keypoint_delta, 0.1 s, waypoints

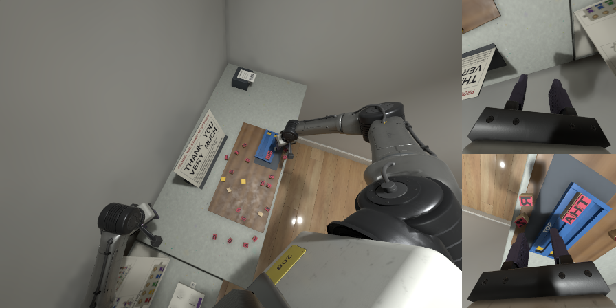R 285 873 392, 0 100 0, -98 0 -22, 40. L -299 668 7, 0 100 0, -77 0 -64, 40. Base. Head -40 69. Camera 965, 0 93 36, 100 0 0

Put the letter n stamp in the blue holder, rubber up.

R530517508490499519508499479 L499499501 B500499500 E502500
